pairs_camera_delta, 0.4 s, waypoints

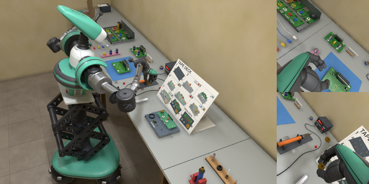R 69 -65 1692, -3 80 60, 69 -42 59, 14, tips 15 31 125, 24 59 125, 6 61 126, -10 43 56, -22 42 51. L -243 -431 2078, 59 81 -5, -20 8 -98, 32, tips 15 -24 124, 24 -70 125, 6 -70 125, -10 -40 66, -21 -39 60. Base. Camera 1096, 2 -80 -60

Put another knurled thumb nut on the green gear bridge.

R: position x=+64 y=+89 z=-111 rotation rx=-0.3 ry=+9.7 rz=+7.4 grip=-14 thumb thumb_x=+1 thumb_y=+10 thumb_z=-3 index index_x=-1 index_y=-3 index_z=-2 middle middle_x=+0 middle_y=-6 middle_z=-2 ring ring_x=+0 ring_y=-1 ring_z=+0 little little_x=+0 little_y=+0 little_z=+0 | L: position x=+0 y=+0 z=+0 rotation rx=+0.0 ry=+0.0 rz=+0.0 grip=-1 thumb thumb_x=+0 thumb_y=+1 thumb_z=+0 index index_x=+0 index_y=+0 index_z=+0 middle middle_x=+0 middle_y=+1 middle_z=+0 ring ring_x=+0 ring_y=+0 ring_z=-1 little little_x=+0 little_y=+0 little_z=+0 | base forward=+0 left=+0 turn_left=+0.0
